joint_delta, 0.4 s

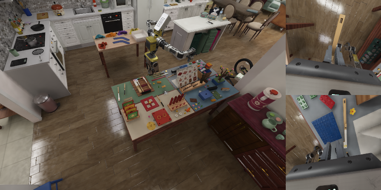R joints 93 81 -99 94 90 -85 24, 397 -472 172, 0 0 -100, -21 -98 0, 16. L joints 109 69 -94 123 103 -98 55, 349 271 283, 0 0 -100, 0 -100 0, 11. Torso joints 454. Base. Camera -1083 -1542 1407, 30 52 -80, 88 -47 3

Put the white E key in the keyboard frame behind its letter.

R496497502471502502479505 L500499500499500500500489
